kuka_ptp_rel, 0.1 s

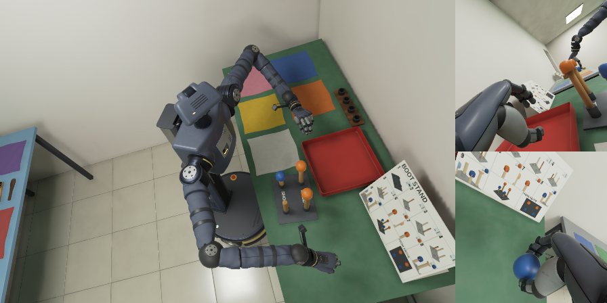R joints 97 60 -110 83 87 -40 13, 638 -366 149, 0 -1 -100, 97 24 0, 40, tips 14 18 124, 24 74 125, 6 72 125, -10 43 56, -22 42 51. L joints 16 86 -53 116 -143 -32 -147, 444 242 156, 44 -64 -63, -48 43 -77, 44, tips 15 -17 124, 23 -76 125, 6 -77 125, -10 -40 66, -22 -39 59. Torso joints 698. Base. Camera 599 -632 1489, -33 43 -84, 93 31 -21

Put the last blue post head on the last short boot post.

R: PTP_REL {A1 0.60, A2 1.87, A3 0.67, A4 3.63, A5 0.58, A6 -1.13, A7 -2.21}
R: GRIP(24.8)
L: GRIP(44.3)
